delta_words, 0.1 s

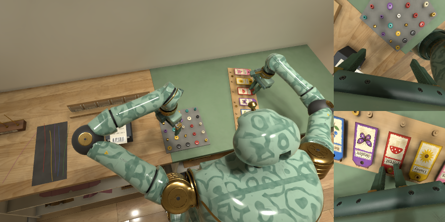R 509 929 689, -15 98 -8, -42 1 91, 21. L 19 780 397, 1 100 0, 68 0 -74, 110. Base. Camera 964, 2 86 51, 100 -2 0

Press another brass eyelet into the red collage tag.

R left 2 up 2 near 1 L right 0
